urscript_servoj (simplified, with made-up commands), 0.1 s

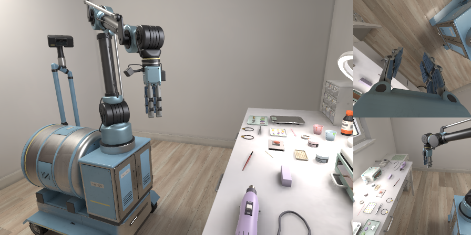R joints 34 -5 107 -1 90 -72, 654 -274 203, -2 -1 -100, -61 79 0, 56. Camera 1033 -963 390, -37 89 -27, 93 37 -4
servoj([0.5992, -0.0804, 1.8753, -0.0108, 1.5664, -1.2551])
rq_move(135)

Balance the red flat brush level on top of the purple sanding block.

servoj([0.5078, 0.0054, 1.9039, 0.0030, 1.5585, -1.3034])
